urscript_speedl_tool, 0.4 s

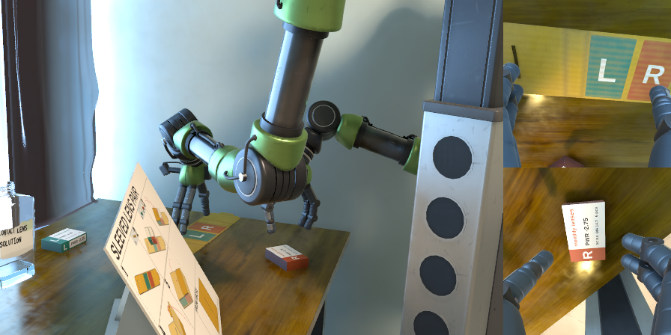R 101 433 1291, 0 100 0, 86 0 51, 70, tips 0 -44 146, 12 43 147, -12 43 147. L -118 469 1407, 0 100 0, 35 0 94, 126, tips 0 75 145, 12 -74 147, -12 -74 147. Base. Camera 1272, 1 23 97, 100 -4 0

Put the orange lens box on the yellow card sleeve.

speedl(in_tool([-0.003, -0.003, 0.082, 0.00, 0.00, 0.00]), a=5) # right
rq_move(114) # right
set_thumb([0.000, 0.000, 0.000]) # right
set_index([0.000, 0.000, 0.000]) # right
set_middle([0.000, 0.000, 0.000]) # right
speedl(in_tool([0.008, 0.002, 0.052, 0.00, 0.00, 0.00]), a=5) # left
rq_move(0) # left
set_thumb([0.000, 0.000, 0.000]) # left
set_index([0.000, 0.000, 0.000]) # left
set_middle([0.000, 0.000, 0.000]) # left
set_base([0.000, 0.000, 0.000])
